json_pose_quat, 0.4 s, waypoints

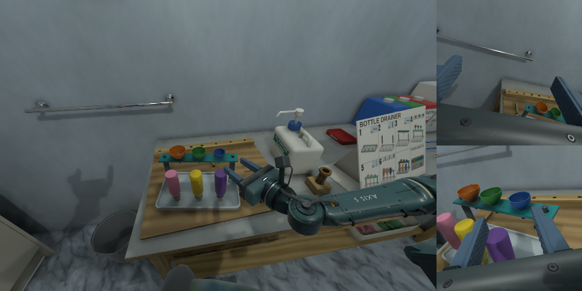R 435 -140 192, 91 41 -11, 41 -91 0, 54. L 322 314 525, 98 -11 -17, -10 -99 7, 110. Base. Head -12 36. Camera 115 -18 515, 79 -17 -59, -21 -98 0
{"right": {"position": [0.435, -0.140, 0.192], "rotation": [0.139, -0.729, -0.158, -0.651], "gripper": 0.054}, "left": {"position": [0.322, 0.314, 0.525], "rotation": [0.057, 0.763, -0.016, 0.643], "gripper": 0.110}, "base": [0.000, 0.000, 0.000], "head": [-0.208, 0.630]}

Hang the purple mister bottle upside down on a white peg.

{"right": {"position": [0.435, -0.142, 0.197], "rotation": [0.139, -0.728, -0.158, -0.652]}, "left": {"position": [0.323, 0.314, 0.525]}}
